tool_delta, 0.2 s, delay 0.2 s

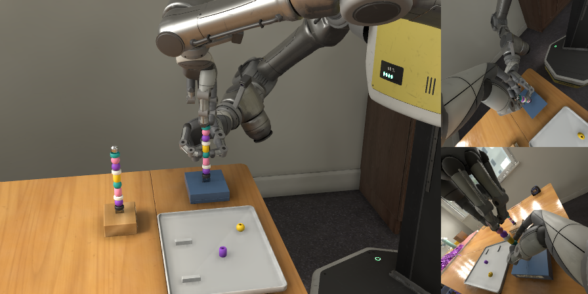R -30 533 1112, 12 28 -95, -99 0 -13, 3, tips 17 37 122, 19 63 124, 7 49 67, -11 46 60. L -31 453 1117, 0 96 -27, -8 -27 -96, 16, tips 16 -35 134, 26 -66 136, 7 -67 135, -11 -44 72. Base. Camera 617, 0 42 91, 100 0 0

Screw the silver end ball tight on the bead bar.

R500500500500500500497t497506498i501494497m500500500r500499501 L500500500501513449500t500500500i500501500r500500500 B500500500
